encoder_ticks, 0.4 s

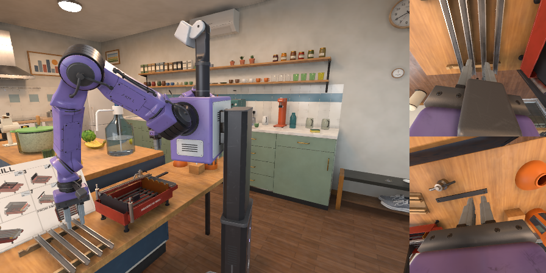R joints 131 51 26 101 94 69 25, 500 -341 183, 0 0 -100, -24 -97 0, 16. L joints 148 44 -12 120 -58 -35 4, 375 401 115, 0 0 -100, -51 -86 0, 27. Torso joints 836. Base. Camera -255 868 540, 32 -93 -20, -95 -32 -1
3536,2625,2348,3195,3113,2829,2329,16,3729,2553,1906,3414,1392,1647,2093,27,836,0,0,2048

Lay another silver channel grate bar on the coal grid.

3537,2625,2347,3195,3113,2830,2327,16,3736,2619,1823,3324,1446,1652,2097,27,835,0,0,2048
